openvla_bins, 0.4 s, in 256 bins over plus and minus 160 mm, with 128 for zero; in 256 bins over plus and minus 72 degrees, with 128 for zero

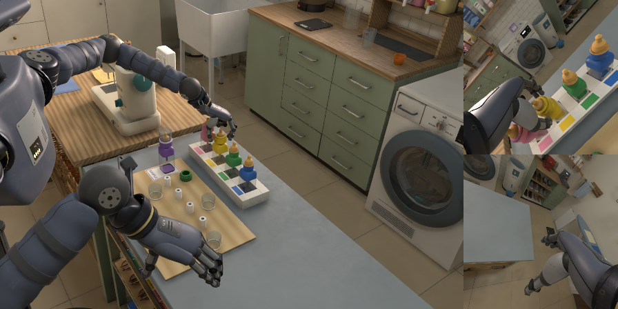R -89 203 768, -4 82 57, 100 0 7, 96, tips 15 -12 123, 21 106 124, 4 106 125, -13 107 122, -28 104 102. L -40 -61 1563, -4 82 57, -95 15 -29, 53, tips 15 -13 125, 24 -80 125, 6 -81 125, -10 -40 66, -22 -39 59. Base. Camera 987, 4 -82 -57

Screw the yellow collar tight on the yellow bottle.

128 128 128 128 128 128 255 128 128 128 128 128 128 128 128 128 128 128 128 128 128 128 129 128 128 132 65 84 141 128 128 128 128 128 128 128 128 128 128 128 128 128 128 128 128 128 128
